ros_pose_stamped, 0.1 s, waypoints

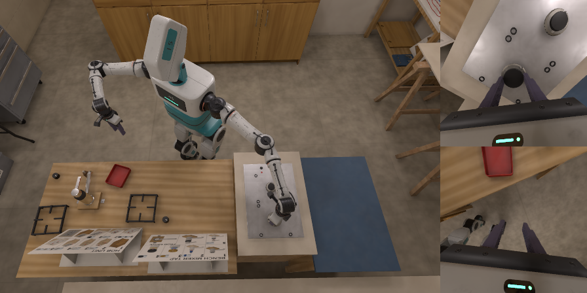R 400 -250 978, -1 0 -100, 12 -99 0, 50. L 287 779 944, 0 0 -100, -99 13 0, 56. Base. Camera 667 728 2258, -37 -29 -88, -59 81 -2
right_pose: {position: {x: 0.3999, y: -0.2500, z: 0.9785}, orientation: {x: 0.998, y: 0.060, z: -0.003, w: 0.001}}
right_gripper: {position: 0.0505}
left_pose: {position: {x: 0.2867, y: 0.7786, z: 0.9442}, orientation: {x: 0.658, y: -0.753, z: -0.002, w: 0.001}}
left_gripper: {position: 0.0559}
base: {forward: 0.0000, left: 0.0000, turn_left: 0.000}

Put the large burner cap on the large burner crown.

right_pose: {position: {x: 0.3999, y: -0.2500, z: 0.9785}, orientation: {x: 0.998, y: 0.065, z: -0.002, w: 0.003}}
left_pose: {position: {x: 0.2865, y: 0.7787, z: 0.9375}, orientation: {x: 0.662, y: -0.750, z: -0.002, w: -0.001}}
left_gripper: {position: 0.0461}
